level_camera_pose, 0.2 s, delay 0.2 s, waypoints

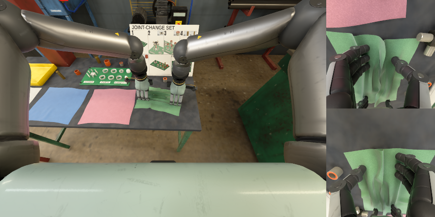R 78 520 408, 2 100 9, -17 10 -98, 61, tips 0 -40 145, 23 39 147, 0 38 147, -23 38 147. L -106 520 440, 2 99 10, 17 -11 98, 45, tips 0 32 145, 23 -31 147, 0 -31 146, -23 -30 147. Base. Head 0 57. Camera 533, 0 84 54, 100 0 0
R520630352502600509483510402061t500500500i500500500m500500500r500500500 L474630360502599510517489598045t500500500i500500500m500500500r500500500 B500500500 E500500

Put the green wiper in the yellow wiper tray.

R520630352501600510483510402061m500500499r500501500 L474630360502600510516490598045t500501500i500501500
